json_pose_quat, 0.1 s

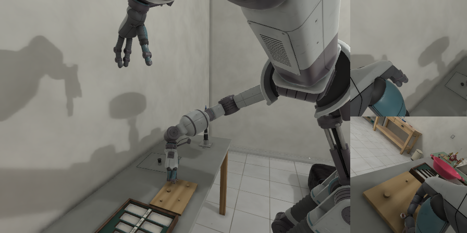R 557 241 21, -3 4 -100, -52 85 5, 0, tips 24 43 133, 27 70 135, 9 53 89. L 544 425 637, 0 0 -100, -100 0 0, 119, tips 21 14 152, 30 -130 154, 6 -130 154. Camera -7 860 622, 63 -73 -28, -77 -64 -5
{"right": {"position": [0.557, 0.241, 0.021], "rotation": [0.006, 0.269, -0.963, -0.025], "gripper": 0.000, "thumb": [0.024, 0.043, 0.133], "index": [0.027, 0.070, 0.135], "middle": [0.009, 0.053, 0.089]}, "left": {"position": [0.544, 0.425, 0.637], "rotation": [0.000, 0.707, -0.707, 0.000], "gripper": 0.119, "thumb": [0.021, 0.014, 0.152], "index": [0.030, -0.130, 0.154], "middle": [0.006, -0.130, 0.154]}}

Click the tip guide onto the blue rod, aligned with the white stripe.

{"right": {"position": [0.557, 0.241, 0.036], "rotation": [0.006, 0.270, -0.963, -0.024], "thumb": [0.024, 0.046, 0.132], "index": [0.027, 0.067, 0.134], "middle": [0.009, 0.053, 0.086]}, "left": {"position": [0.544, 0.426, 0.638]}}
